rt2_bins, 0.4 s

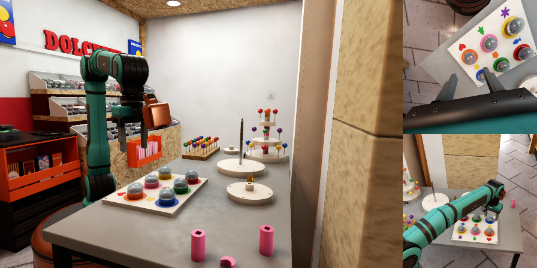R 616 -151 956, 0 0 -100, 4 100 0, 60. Camera 1222 -545 1101, -64 75 -15, 76 65 1

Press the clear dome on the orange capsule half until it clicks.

1 128 128 128 128 128 128 117
